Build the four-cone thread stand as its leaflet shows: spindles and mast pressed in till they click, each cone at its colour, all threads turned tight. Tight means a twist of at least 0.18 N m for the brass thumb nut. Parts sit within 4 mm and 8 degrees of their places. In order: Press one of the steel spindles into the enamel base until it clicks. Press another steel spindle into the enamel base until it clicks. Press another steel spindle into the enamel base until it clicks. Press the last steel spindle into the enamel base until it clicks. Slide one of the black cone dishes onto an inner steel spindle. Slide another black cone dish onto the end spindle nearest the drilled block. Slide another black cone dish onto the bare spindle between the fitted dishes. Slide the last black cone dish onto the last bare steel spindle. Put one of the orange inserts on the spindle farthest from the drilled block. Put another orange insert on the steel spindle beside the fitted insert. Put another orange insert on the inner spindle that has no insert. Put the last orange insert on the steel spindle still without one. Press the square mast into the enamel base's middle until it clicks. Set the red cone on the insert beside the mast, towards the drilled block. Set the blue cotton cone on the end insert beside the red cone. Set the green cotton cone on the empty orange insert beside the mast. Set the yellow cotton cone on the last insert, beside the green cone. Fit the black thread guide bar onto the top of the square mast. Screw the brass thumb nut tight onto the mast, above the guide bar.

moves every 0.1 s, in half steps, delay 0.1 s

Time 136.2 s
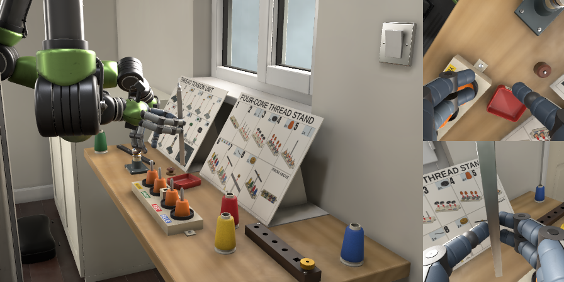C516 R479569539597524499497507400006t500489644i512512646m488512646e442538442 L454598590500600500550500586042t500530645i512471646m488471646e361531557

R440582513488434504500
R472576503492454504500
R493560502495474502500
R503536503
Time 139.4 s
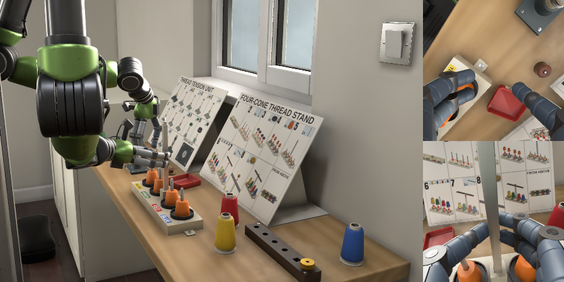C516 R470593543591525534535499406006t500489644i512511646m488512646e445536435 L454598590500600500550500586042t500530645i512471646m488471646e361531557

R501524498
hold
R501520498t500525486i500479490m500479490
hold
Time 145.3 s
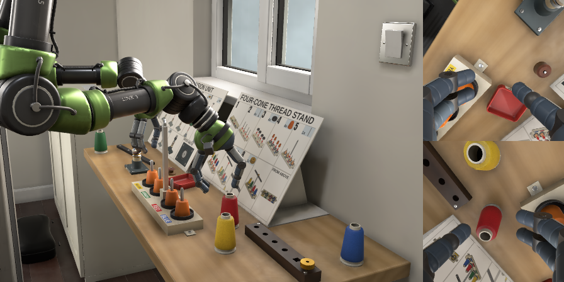C516 R508596508512599508402511514051t500465645i512534647m488534647e421537445 L454598590500600500550500586042t500530645i512471646m488471646e361531557

R522522529531548509500
R509524518518526504500
R501516509508512503500
hold
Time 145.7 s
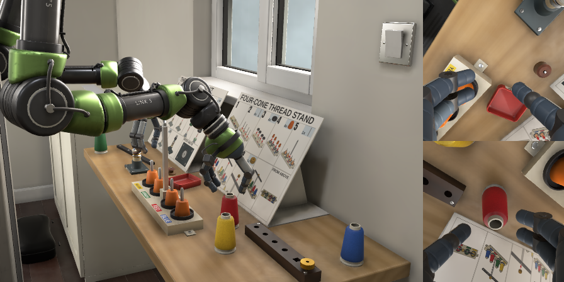C516 R512600513511597523409500542051t500465645i512534647m488534647e426539451 L454598590500600500550500586042t500530645i512471646m488471646e361531557

R500502500500500500500
hold
hold
R501518504
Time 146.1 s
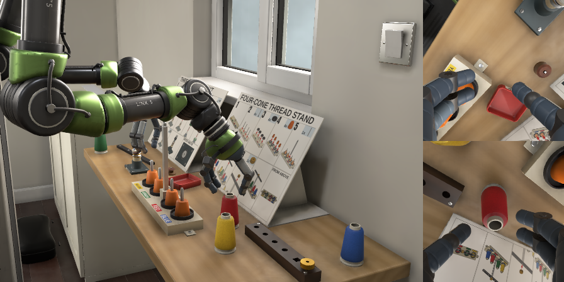C516 R513601513511597524409500542051t500465645i512534647m488534647e426539451 L454598590500600500550500586042t500530645i512471646m488471646e361531557

R502538507t500504500i500495500m500496500
R505550510t500505500m500495500
R505548510t500505500i500494500m500495500
R504538508t500505500i500494500m500495500
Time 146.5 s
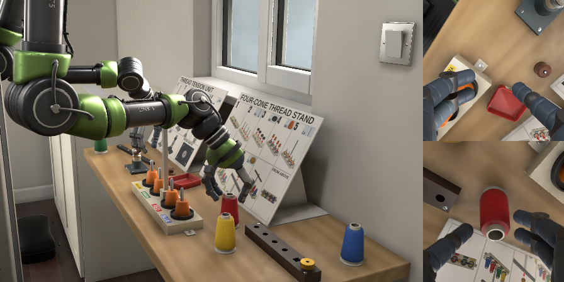C516 R513607515511597523409500542044t500469645i512530647m488530647e427539452 L454598590500600500550500586042t500530645i512471646m488471646e361531557

R500526506t500505500i500494500m500494500
R501514503t500505500i500494500m500495500
Rt500505500i500494500m500495500
Rt500502499i500498499m500498499
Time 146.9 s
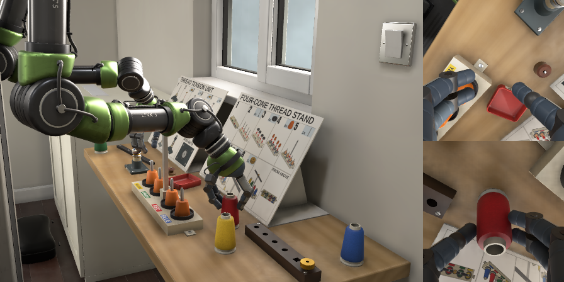C516 R514612516511597524409500542035t500473646i512525647m488526647e429539453 L454598590500600500550500586042t500530645i512471646m488471646e361531557

Rt500507498i500494498m500494498
Rt500512496i500490497m500491497
Rt500513496i500489497m500490497
hold
R498496499
R498480499
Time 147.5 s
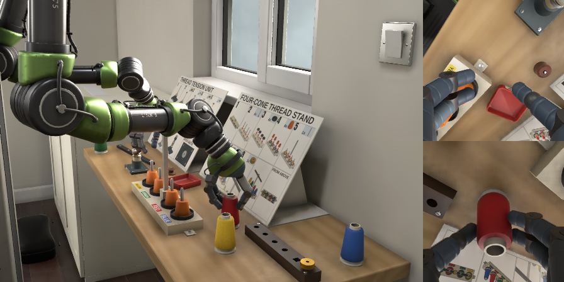C516 R514612516511597524409500542033t500475645i512524647m488525646e429539453 L454598590500600500550500586042t500530645i512471646m488471646e361531557

R499458504500496500500
R497426514497488501500
R490402524495480502500
R472386533492472504500
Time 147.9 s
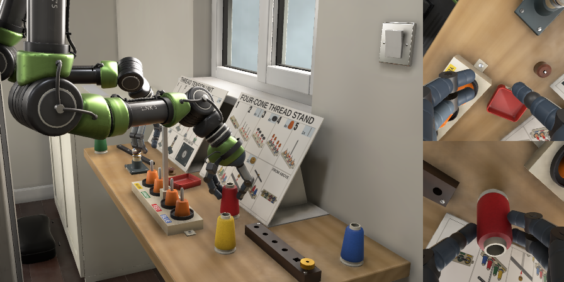C516 R513603517510597523408500538032t500475645i512524647m488525646e429539453 L454598590500600500550500586042t500530645i512471646m488471646e361531557

R451386538494466506500
R421402538496462505500
R397424534499460504500
R377454532502460501500
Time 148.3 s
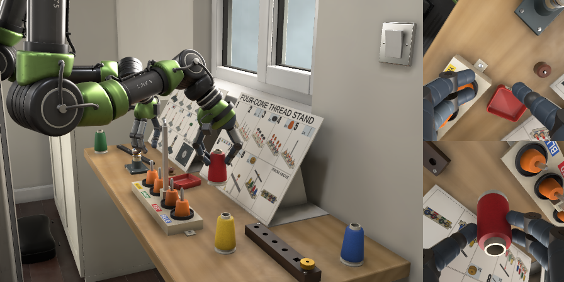C516 R504584524503598521402499518032t500475645i512523646m488525646e429539451 L454598590500600500550500586042t500530645i512471646m488471646e361531557

R372480534506464500500
R385504534509470499500
R410518533509476499500
R443530523506484500500
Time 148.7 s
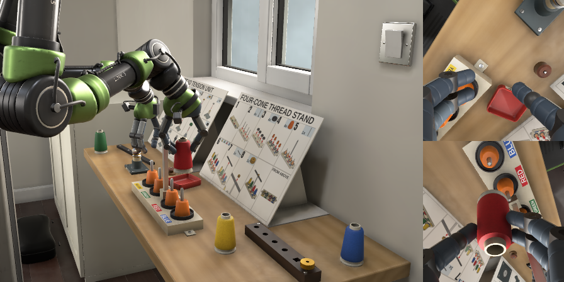C516 R482581530500597524400500497032t500475645i512523646m488525646e427537441 L454598590500600500550500586042t500530645i512471646m488471646e361531557

R472532514504490501500
R490526503
hold
hold
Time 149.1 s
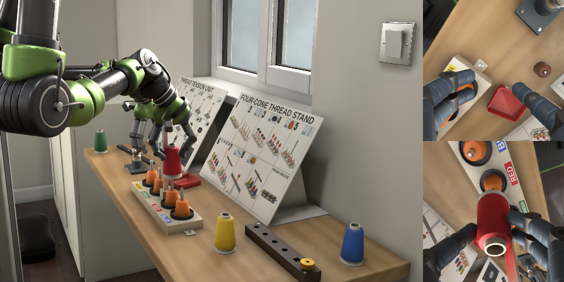C516 R477586533498597525400500491032t500475645i512523646m488525646e428536437 L454598590500600500550500586042t500530645i512471646m488471646e361531557

hold
R499518497
R497538497
R497556497
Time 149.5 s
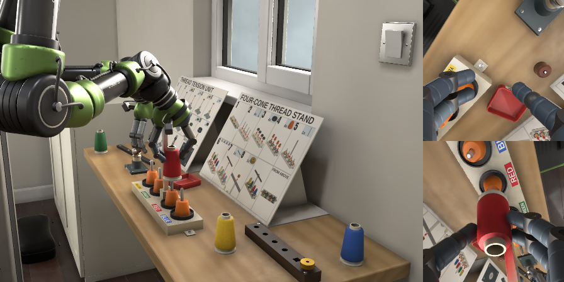C516 R477588532498597526400500491032t500475645i512523646m488525646e428536437 L454598590500600500550500586042t500530645i512471646m488471646e361531557

R499562497
R499562497
R500556500
R500546500
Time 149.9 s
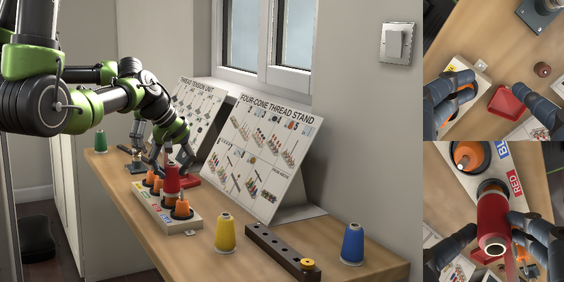C516 R477599532498597526400500491032t500475645i512523646m488525646e428536437 L454598590500600500550500586042t500530645i512471646m488471646e361531557

R500532500
R499518497
hold
R498502499
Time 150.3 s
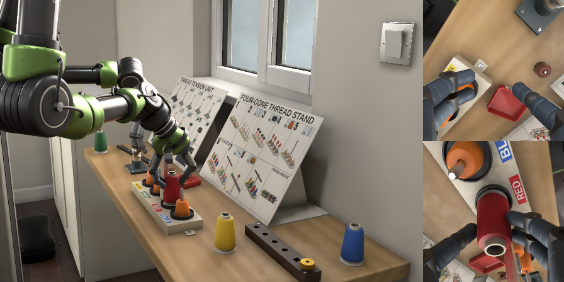C516 R477604532498597526400500491032t500475645i512523646m488525646e428536438 L454598590500600500550500586042t500530645i512471646m488471646e361531557

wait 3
Rt500506499i500495499m500495499
R500502500500498500500t500499500i500499500m500499500
Rt500499500i500502500m500502500
R500498500t500498500i500503500m500503500
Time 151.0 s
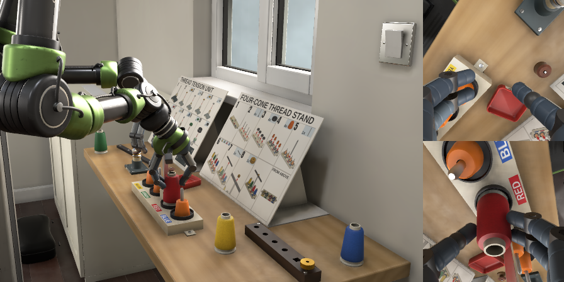C516 R477604532498597526400500491034t500473645i512523646m488525646e428536438 L454598590500600500550500586042t500530645i512471646m488471646e361531557

R499482496t500497500i500504500m500504500
R501462490t500500499i500501500m500501500
R507444481496502499500t500494500i500508500m500506500
R516434472490504499500
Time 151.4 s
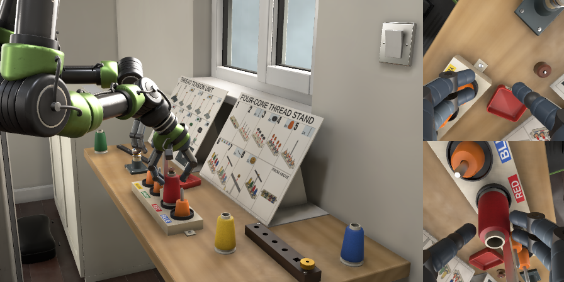C516 R477600531498597526400500491039t500472645i512526647m488528646e428536437 L454598590500600500550500586042t500530645i512471646m488471646e361531557

R542436457480506497500t500494501m500505500
R573442443473508497500i500503500
R599456433472508497500
R615470430473510497500
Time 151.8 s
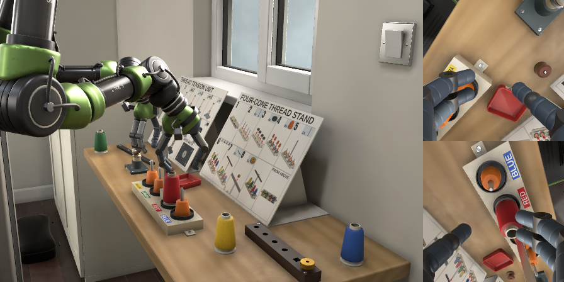C516 R486589523500599514400500494051t500465645i512533647m488533646e426536438 L454598590500600500550500586042t500530645i512471646m488471646e361531557

R624484429475508498500
R630492429475508498500
R634500432477506498500
R635504434479506499500
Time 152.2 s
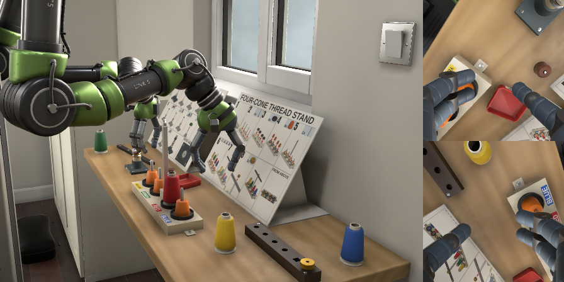C516 R508586509500600499400500499051t500465645i512533647m488534646e426539450 L454598590500600500550500586042t500530645i512471646m488471646e361531557

R633508438481506500500
R635510441482506498500
R636512443482506498500
R638516444484504499500
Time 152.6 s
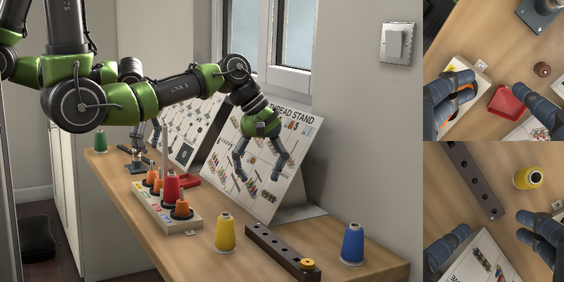C516 R532588498499599488400499503051t500465645i512533647m488534646e438540462 L454598590500600500550500586042t500530645i512471646m488471646e361531557

R637518446484504499500
R637522448484504499500
R637524452484504499500
R634526455485504499500
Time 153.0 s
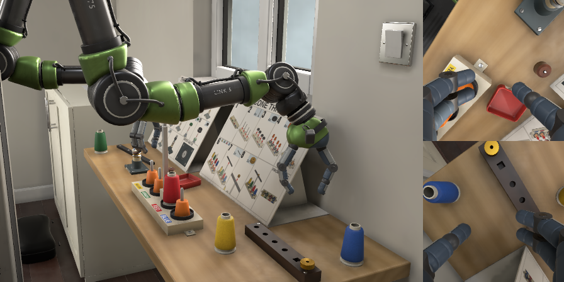C516 R557592488498598478400499506051t500465645i512533647m488534646e457538469 L454598590500600500550500586042t500530645i512471646m488471646e361531557

R619528461488504498500
R596530467488504498500
R559532476
R527532484
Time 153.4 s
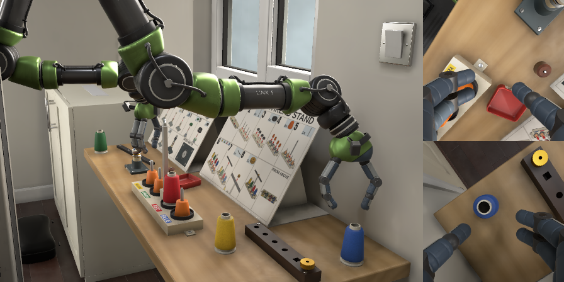C516 R577597481497596471400499509051t500465645i512533647m488534646e478531474 L454598590500600500550500586042t500530645i512471646m488471646e361531557

R505524491499500497500
hold
hold
hold
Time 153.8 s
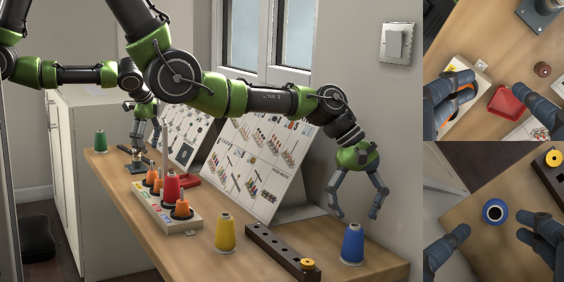C516 R579601479497595469400500509051t500465645i512533647m488534646e482528474 L454598590500600500550500586042t500530645i512471646m488471646e361531557

hold
hold
R498518493
R496536486t500504500i500496500m500496500
R496548482t500505500i500495500m500495500
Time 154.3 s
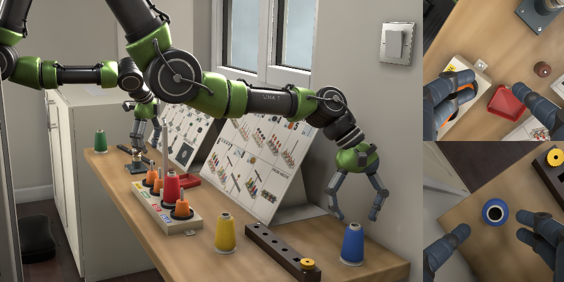C516 R579603479497595469400500509051t500465645i512533647m488534646e482528474 L454598590500600500550500586042t500530645i512471646m488471646e361531557

R496546482t500505500i500495500
R496538486500500500500t500505500i500495500m500495500
R497526490t500505500i500495500m500495500
R498512495t500505500i500495500m500495500
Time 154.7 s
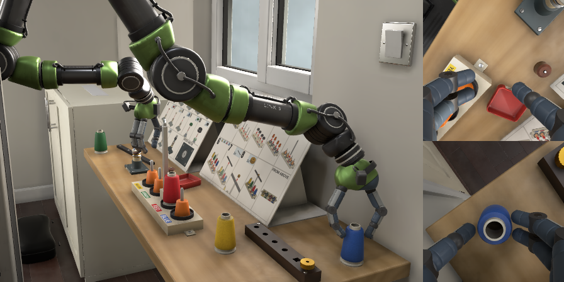C516 R578611476497595469400500509039t500471646i512528647m488528646e484527474 L454598590500600500550500586042t500530645i512471646m488471646e361531557

R499504497t500505500i500495500m500495500
Rt500499500i500500499m500499500
Rt500505499i500496499m500497499
Rt500510497i500492498m500493498
Rt500514495i500489497m500491497
hold
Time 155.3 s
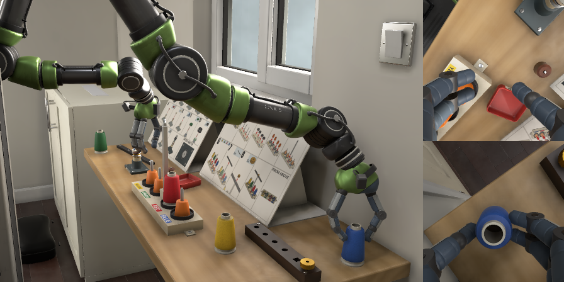C516 R579612476497595469400500509033t500475645i512525646m488524646e485527474 L454598590500600500550500586042t500530645i512471646m488471646e361531557

R496496499t500513496m500490497
R496480501m500490498
R492460504
R477438517500496500500
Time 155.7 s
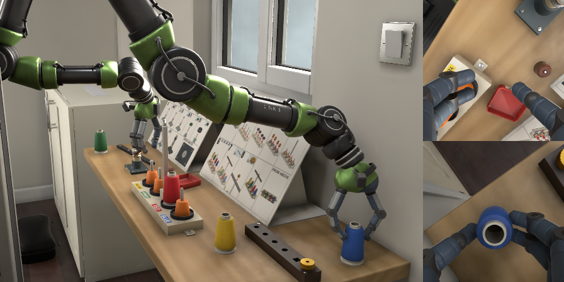C516 R578611476497595469400500509032t500475645i512525646m488524646e484527474 L454598590500600500550500586042t500530645i512471646m488471646e361531557

R453428532500494500500
R424424550498492499500
R403426560498492499500
R387434563499490502500
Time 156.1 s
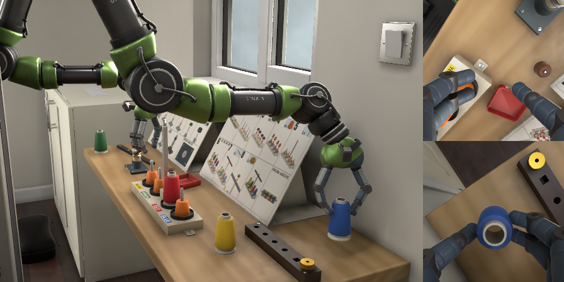C516 R569598482499595469400501505032t500475645i512525646m488524646e473533473 L454598590500600500550500586042t500530645i512471646m488471646e361531557

R381440563499490502500
R375448561499490502500
R374454560499490502500
R370460557499488502500
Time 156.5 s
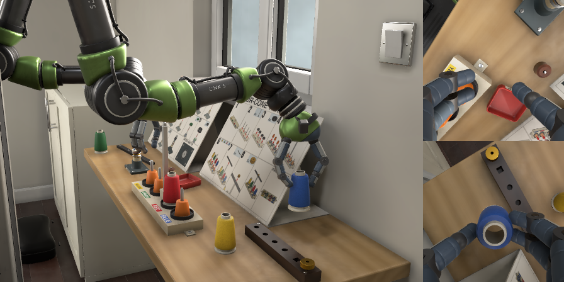C516 R548588494501595469400501498032t500475645i512525646m488524646e456538471 L454598590500600500550500586042t500530645i512471646m488471646e361531557

R367464554501488503500
R364470550501488503500
R363476548499488502500
R362484545499488502500
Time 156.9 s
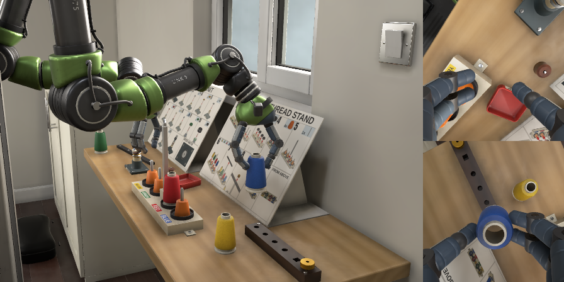C516 R525581504503595469400500491032t500475645i512525646m488524646e442540465 L454598590500600500550500586042t500530645i512471646m488471646e361531557

R362490545500486500500
R362500545502486501500
R365506542501484503500
R384514536501486503500
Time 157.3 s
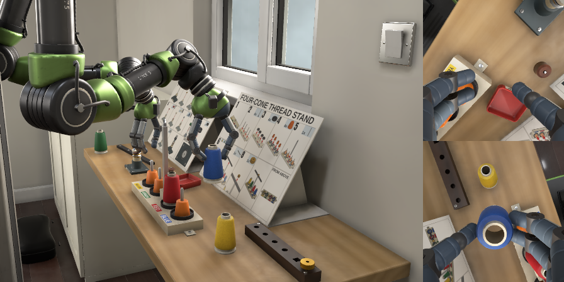C516 R500580512507595470402501482032t500475645i512525646m488524646e434540455 L454598590500600500550500586042t500530645i512471646m488471646e361531557

R407520529499488502500
R443528518499492502500
R471532511
R490524503
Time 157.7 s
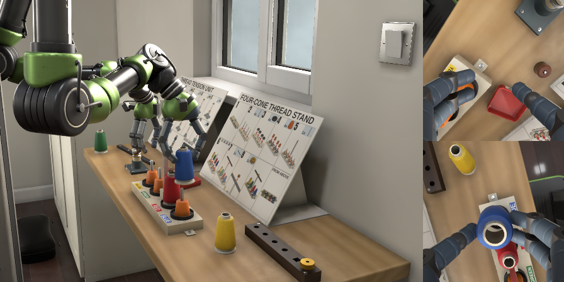C516 R485583517509595470403501474032t500475645i512525646m488524646e434539449 L454598590500600500550500586042t500530645i512471646m488471646e361531557

hold
hold
hold
R498520499
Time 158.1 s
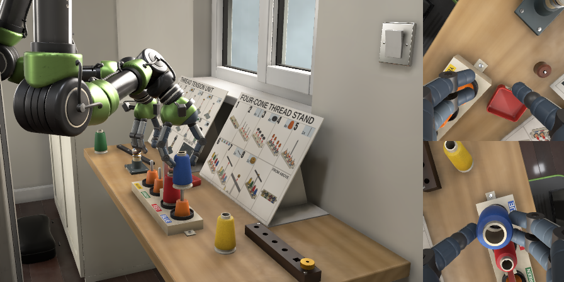C516 R485586517508595470403500474032t500475645i512525646m488524646e434539449 L454598590500600500550500586042t500530645i512471646m488471646e361531557

R497540501
R497558501
R497564501
R498562499
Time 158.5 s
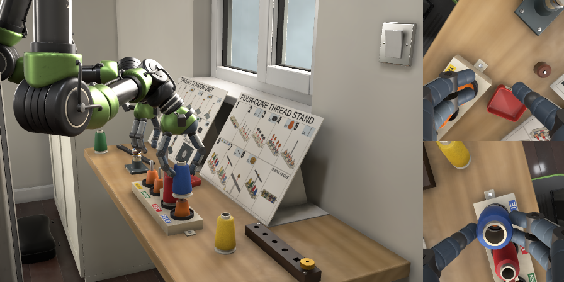C516 R484593518508595470403500475032t500475645i512525646m488524646e434539449 L454598590500600500550500586042t500530645i512471646m488471646e361531557

R498558499
R500546500
R500534500
R501518498t500511497i500489497m500489497
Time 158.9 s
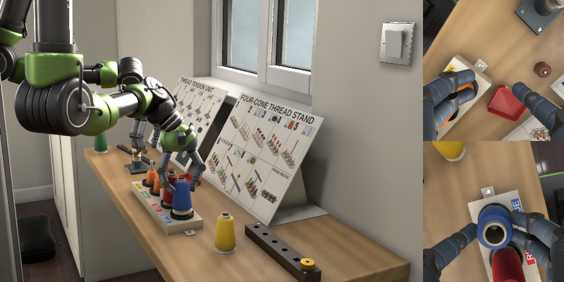C516 R484603518508595470403500474032t500475645i512525646m488524646e434539450 L454598590500600500550500586042t500530645i512471646m488471646e361531557

hold
hold
Rt500509498i500492498m500492498 L509480510497492501500t500505500i500495500m500495500
R498502499500498500500t500503499i500497499m500497499 L520458522497484503500
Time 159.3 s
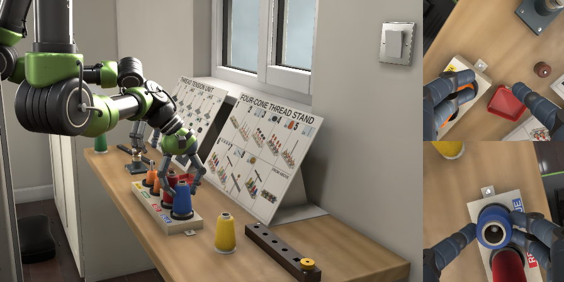C516 R484605518508595470403500474032t500475645i512525646m488524646e434539450 L454598590500600500550500587042t500530645i512471646m488471646e361531557

Rt500499500i500501500m500501500 L532426543494476504500
R498498499t500498500i500502500m500502500 L534406560493472508500
R498482506t500497500i500504500m500504500 L529394576492464512500
R497462509504500501500t500496500i500505500m500505500 L514392587493460514500
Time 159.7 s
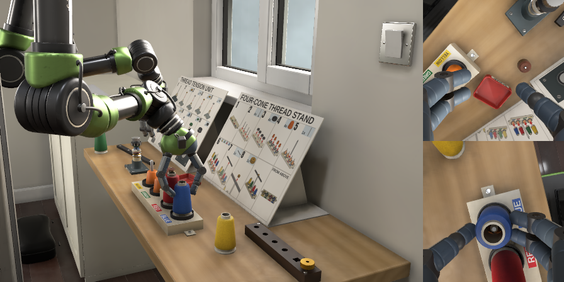C516 R484604518508595470404500474036t500473645i512527646m488526646e434539450 L459584598497600496536505593051t500535645i512466646m488466646e371535556

R497438509518500504500t500495500i500505500m500506500 L494400597495452513500
R497424503531500509500 L472412607498444512500
R497422497542502512500t500497500 L446436608503436510500
R498432493545502511500 L424458609508432507500
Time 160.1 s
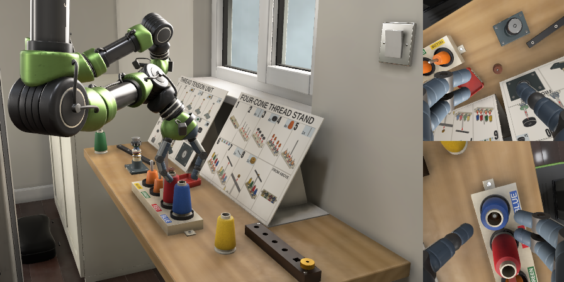C516 R484594520505598482404500474047t500468645i512532646m488531646e432539446 L458567616492599490506510599051t500535645i512466646m488466646e391539560

R500454494533502507500 L407486603512430502500
L398508598515430499500
L390528591518432496500
L390542587521434495500
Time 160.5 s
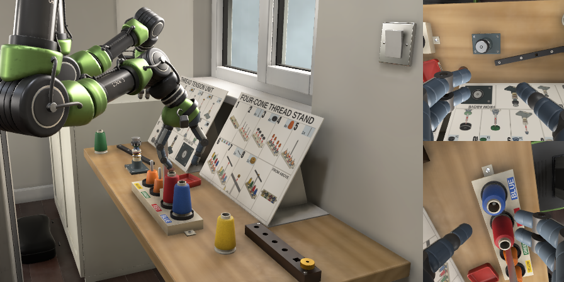C516 R484586519500600500403500475048t500467645i512532646m488532646e426536439 L442565635496600494463504593051t500535645i512466646m488466646e397540562

R498500499 L389554578522434493500
L390562572522434491500
L392570568521434488500
L395576565521434488500
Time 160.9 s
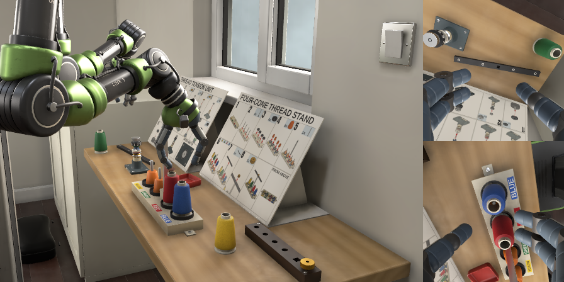C516 R484586520500600500403500475048t500467645i512532646m488532646e426536439 L423575650502600505429498571051t500535645i512466646m488466646e397540560

L396582562521434488500
L401584559521432488500
L412582552520432490500
L428576543517436493500
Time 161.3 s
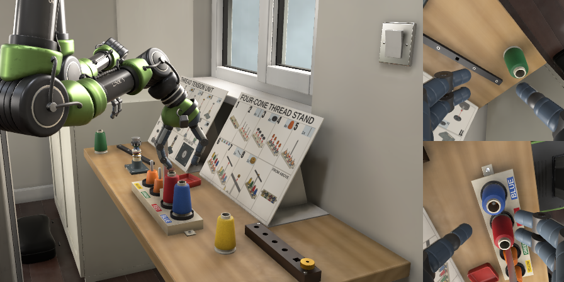C516 R484586519500600500403500475048t500467645i512532646m488532646e426536439 L405589662506598518407499536051t500535645i512466646m488466646e399540561

L456562529512454496500
L479548518507472498500
L493526508
L497512501
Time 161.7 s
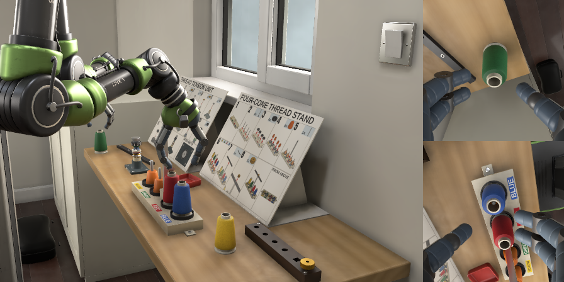C516 R484586520500600500403500475048t500467645i512532646m488532646e426536439 L398600667503597525400501510051t500535645i512466646m488466646e400540566

hold
hold
hold
hold
L499518504
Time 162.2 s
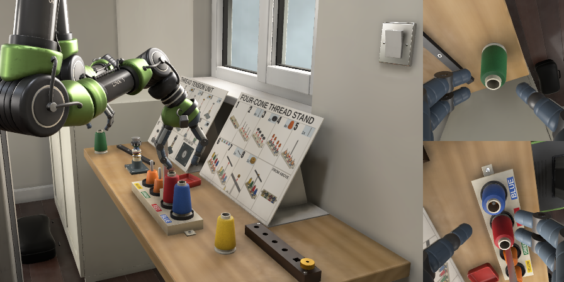C516 R484586520500600500403500475048t500467645i512532646m488532646e426536439 L398601668502597526400500509051t500535645i512466646m488466646e400540567

L497538509t500496500i500504500m500504500
L498550512t500495500i500505500
L498548512t500495500m500504500
L499538508t500495500i500505500m500504500
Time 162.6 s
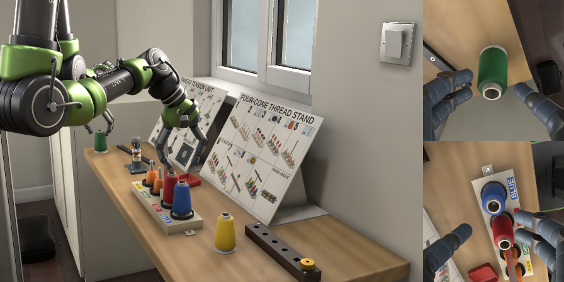C516 R484586520500600500403500475048t500467645i512532646m488532646e426536439 L398607669502597526400500509045t500531645i512470646m488469646e401540569

L498526506t500495500i500505500m500504500
L499514502t500495500m500504500
Lt500495500i500504500m500504500
Lt500501500i500499500m500504500
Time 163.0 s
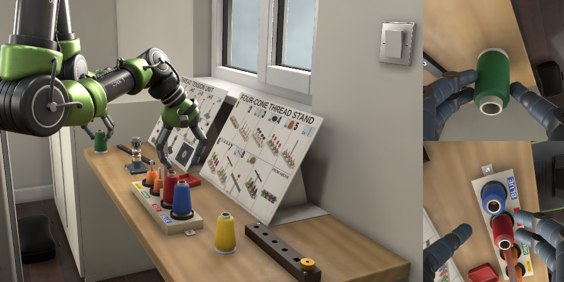C516 R484586520500600500403500475048t500467645i512532646m488532646e426536439 L397612670503597526400500509035t500526645i512474646m488473646e401540571

Lt500497499i500502500m500501500
Lt500492498i500506499m500504499
Lt500490497i500507498m500505498
hold
L500496500t500491497i500507498m500507498
L501482498500502500500t500491498m500507499
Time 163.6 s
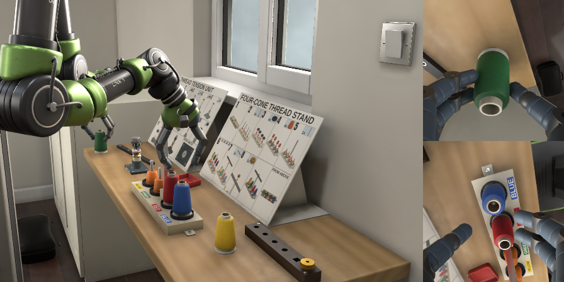C516 R484586520500600500403500475048t500467645i512532646m488532646e426536439 L397612670503597526400500509033t500525645i512475646m488474646e401540571

L505464498500504500500i500508498
L522444493501510503500m500508499
L543430485501518503500t500490497
L564412473501524504500i500509498m500508498
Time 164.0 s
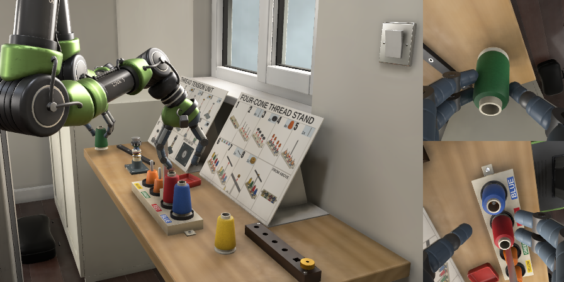C516 R484586520500600500403500475048t500467645i512532646m488532646e426536439 L399607670503597526401500512033t500524645i512475646m488474646e401540570

L578400463499526504500t500489497m500509498
L586392453499528504500t500488496i500510497m500510497
L587394445499530504500
L587396439499534504500
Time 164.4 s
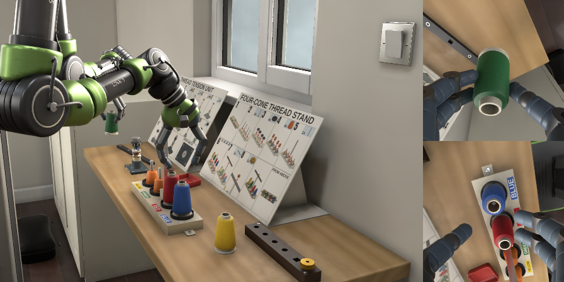C516 R484586520500600500403500475048t500467645i512532646m488532646e426536439 L412590664504597525404497527032t500524645i512475646m488474646e400540564

L584398434499534504500
L584402428497536503500
L582406421497540503500
L583412412495544502500
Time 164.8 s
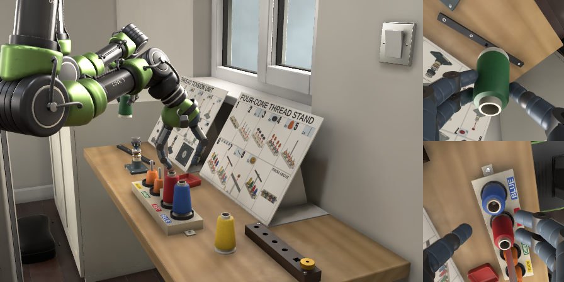C516 R484586519500600500403500475048t500467645i512532646m488532646e426536439 L427572653506597524411494546032t500524645i512475646m488474646e397540560

L581418405495546502500
L579426398495550502500
L575434393495554502500
L571446385494558500500
